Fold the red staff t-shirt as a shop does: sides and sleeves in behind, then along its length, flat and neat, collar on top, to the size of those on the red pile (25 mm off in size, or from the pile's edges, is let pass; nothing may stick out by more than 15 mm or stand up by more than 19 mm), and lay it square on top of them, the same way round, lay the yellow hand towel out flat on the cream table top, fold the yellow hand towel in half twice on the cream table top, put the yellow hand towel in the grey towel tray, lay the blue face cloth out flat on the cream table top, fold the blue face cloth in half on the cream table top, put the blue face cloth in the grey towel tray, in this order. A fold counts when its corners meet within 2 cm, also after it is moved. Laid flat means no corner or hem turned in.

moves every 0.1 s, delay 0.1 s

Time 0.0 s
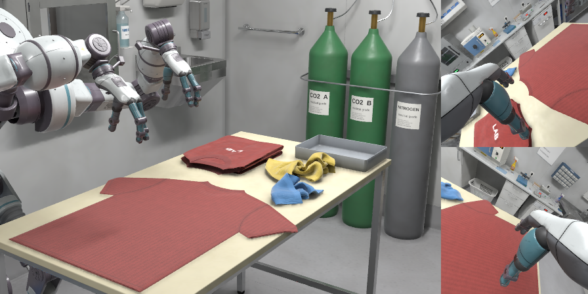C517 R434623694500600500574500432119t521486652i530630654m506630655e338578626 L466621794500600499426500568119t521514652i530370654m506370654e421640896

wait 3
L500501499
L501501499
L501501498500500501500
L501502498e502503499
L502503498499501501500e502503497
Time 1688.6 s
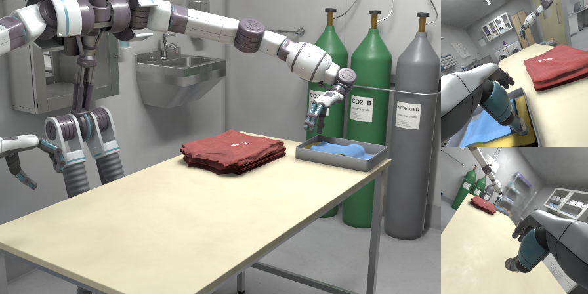C517 R381645661544587523576450541060t521518653i530598655m506598655e285581724 L597664857472594480546532583111t521508653i530376655m506376655e532581919

L504498499502500498500
L505498499502500497500
L505498499502500497500
L505498499502500497500
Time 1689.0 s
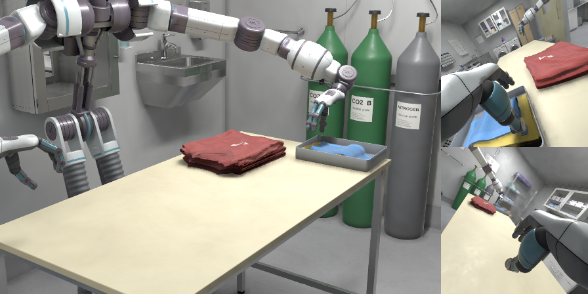C517 R381645661544587523576450541060t521518653i530598655m506598655e285581724 L599663856475595482548528583111t521508653i530376655m506376655e533580919

L505498499502500497500
L505498499502500497500
L505499499502501497500
L505499499502501497500
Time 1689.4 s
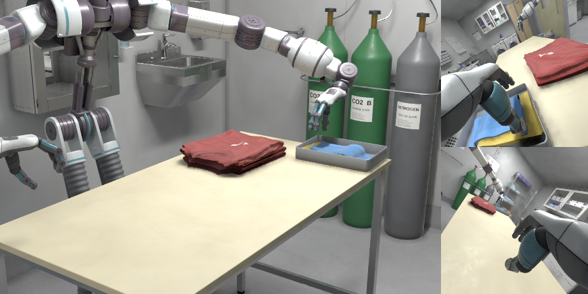C517 R381645661544587523576450541060t521518653i530598655m506598655e285581724 L602663856479597485549523584111t521508653i530376655m506376655e533578918

L505499499502500497500
L506498499502500497500
L506498499502500497500
L505499499502500497500
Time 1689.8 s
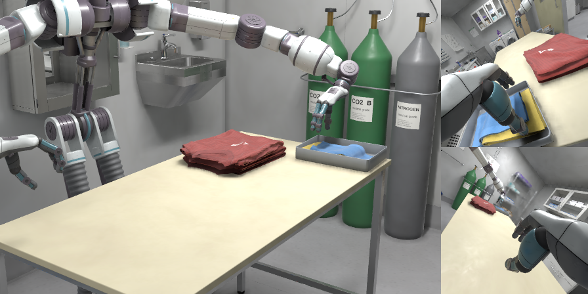C517 R381645661544587523576450541060t521518653i530598655m506598655e285581724 L604662856484598488550519584111t521508653i530376655m506376655e534576917

L504501499501500497500
L505501499501500498500
L506501499502500498500
L505501499502500497500
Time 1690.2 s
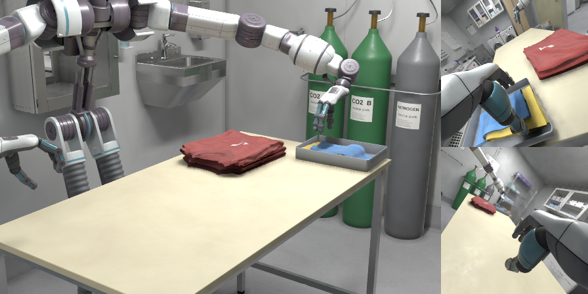C517 R381645661544587523576450541060t521518653i530598655m506598655e285581724 L607662856487599490551515585111t521508653i530376655m506376655e534576916

L505501499502500497500
L505500499501500498500
L505501498501501498500
L505502499502501497500
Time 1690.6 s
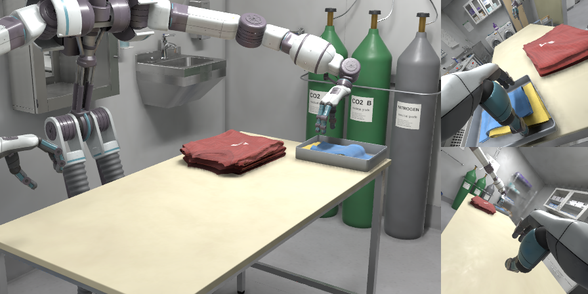C517 R381645661544587523576450541060t521518653i530598655m506598655e285581724 L609663855491599493551511585111t521508653i530376655m506376655e534575914

L505502499502500497500
L505501499501500497500
L505502499501500498500
L505502499501500498500
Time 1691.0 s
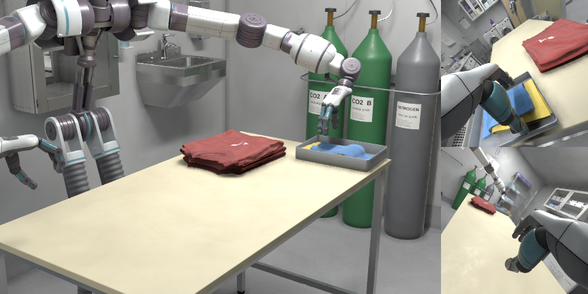C517 R381645661544587523576450541060t521518653i530598655m506598655e285581724 L611663855495600495552507585111t521508653i530376655m506376655e534575913

L505502499502500498500
L505501499502500498500
L503501499501500498500
hold
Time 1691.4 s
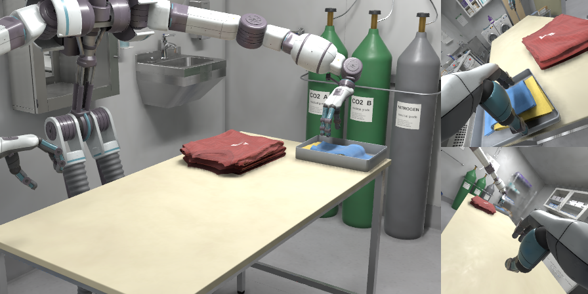C517 R381645661544587523576450541060t521518653i530598655m506598655e285581724 L614664854497600497552504585111t521508653i530376655m506376655e534575910

hold
hold
hold
L499496501
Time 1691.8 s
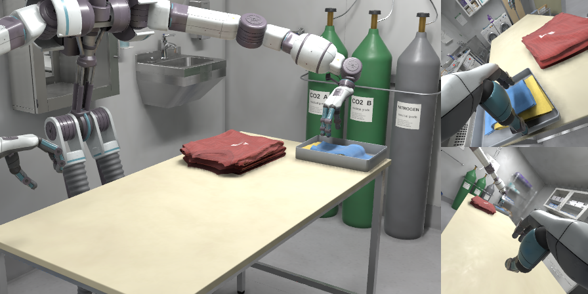C517 R381645661544587523576450541060t521518653i530598655m506598655e285581724 L614664855498600497552503585111t521508653i530376655m506376655e534575910

L498491502499499500500
L496484503498498501500
L494479504498497501500
L494475505498496501500
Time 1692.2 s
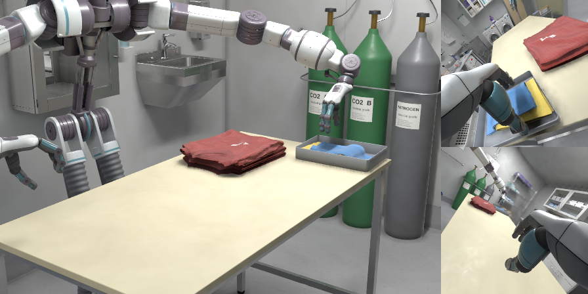C517 R381645661544587523576450541060t521518653i530598655m506598655e285581724 L612659855497600496551505586111t521508653i530376655m506376655e534572915

L493474507498496501500e498479530
L492475507498496501500
L491476507497495502500
L489479507497495502500
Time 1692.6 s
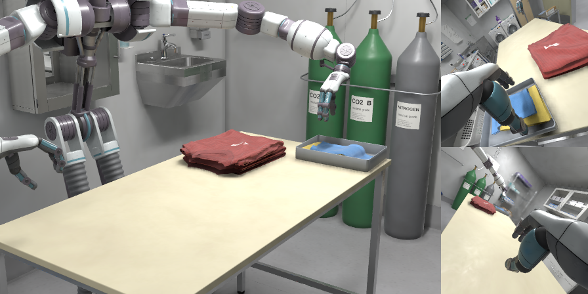C517 R381645661544587523576450541060t521518653i530598655m506598655e285581724 L609648858497600493545507589111t521508653i530376655m506376655e533563929

L486481509497495501500
L482482511497495501500
L478481513497494501500
L474481514497494502500
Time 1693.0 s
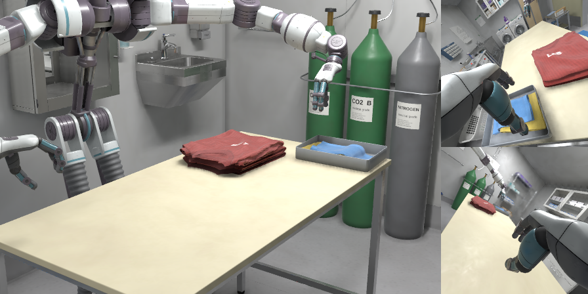C517 R381645661544587523576450541060t521518653i530598655m506598655e285581724 L602640862496599489538511592111t521508653i530376655m506376655e529558944

L472481514497494502500
L472482514497494501500
L472484514497494501500
L472485514496494502500
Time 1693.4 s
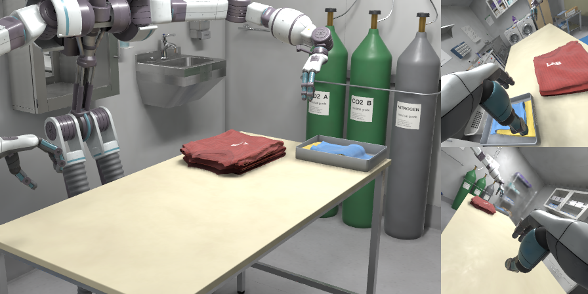C517 R381645661544587523576450541060t521518653i530598655m506598655e285581724 L590632868496599485528515595111t521508653i530376655m506376655e521556963

L474487513497495502500
L478488511497496501500
L482490509498496501500
L486494506499497501500
